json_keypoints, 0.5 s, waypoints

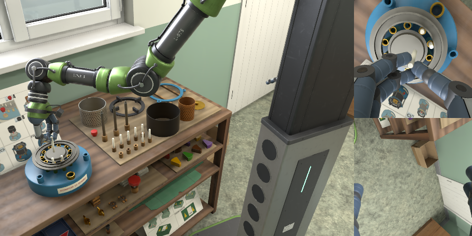R 212 -215 226, 55 3 -84, 84 5 55, 126, tips 0 -75 146, 12 74 147, -12 74 147. L 338 691 197, 2 -10 -99, -75 66 -8, 0, tips 0 6 145, 12 -10 147, -12 -4 144. Base. Camera -645 700 909, 73 -38 -57, -43 -90 3
{"right": {"points": [146.4, -217.9, 327.0, 150.8, -218.0, 186.6, 273.0, -211.1, 266.4], "thumb": [0.0, -74.9, 145.6], "index": [11.5, 73.7, 146.7], "middle": [-11.5, 73.7, 146.7]}, "left": {"points": [335.8, 703.0, 316.1, 330.6, 697.1, 195.9, 345.6, 684.0, 197.6], "thumb": [0.0, 6.4, 145.0], "index": [11.5, -10.3, 146.8], "middle": [-11.5, -3.6, 144.5]}, "base": [0.0, 0.0, 0.000]}

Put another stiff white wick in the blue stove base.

{"right": {"points": [146.5, -217.8, 327.0, 150.8, -217.9, 186.6, 273.0, -211.1, 266.4], "index": [11.5, 73.6, 146.8], "middle": [-11.5, 73.6, 146.8]}, "left": {"points": [327.3, 737.2, 301.1, 322.0, 732.5, 180.9, 336.3, 718.6, 182.5], "thumb": [0.0, 0.3, 142.5], "index": [11.5, -1.3, 143.5], "middle": [-11.5, -1.7, 143.6]}, "base": [0.2, 0.1, 0.000]}
